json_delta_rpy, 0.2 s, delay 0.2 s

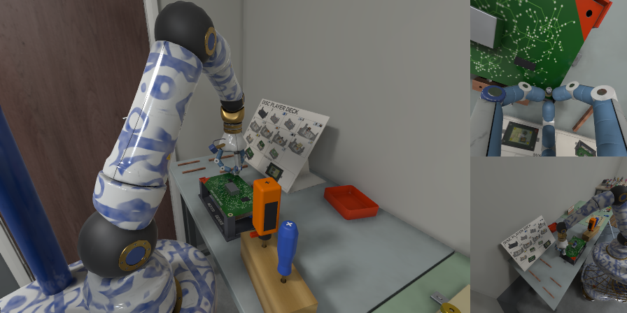R 454 225 72, 0 0 -100, 32 95 0, 13, tips 0 -14 132, 13 7 132, -13 7 132. Base. Camera 38 -328 437, 56 73 -40, 79 -61 0

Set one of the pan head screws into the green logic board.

{"arm": {"position": {"x": 0.1, "y": 0.5, "z": 0.5}, "grip": 0.10}}
